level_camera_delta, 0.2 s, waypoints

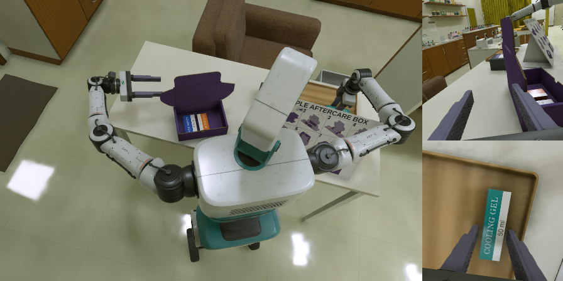R 669 1142 746, 0 100 0, -22 0 -98, 51. L -180 1004 753, 96 21 19, 19 0 -98, 70. Base. Camera 1165, 4 90 44, 100 -5 0

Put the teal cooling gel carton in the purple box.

R500500500500500500497 L500500500 B500500500
